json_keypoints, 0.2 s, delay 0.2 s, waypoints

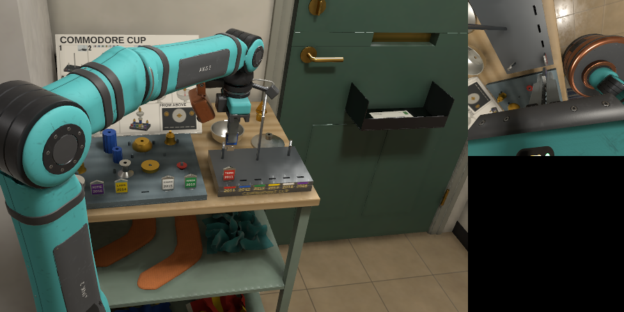R 507 -238 957, 0 1 -100, -97 -26 0, 4. Camera -502 -244 1590, 82 0 -57, 5 -100 8
{"arm": {"points": [506.6, -239.2, 1076.8, 518.4, -235.1, 956.9, 495.1, -241.3, 956.8]}}

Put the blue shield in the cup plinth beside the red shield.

{"arm": {"points": [518.3, -281.1, 1002.1, 527.9, -277.9, 882.1, 508.6, -283.4, 882.1]}}
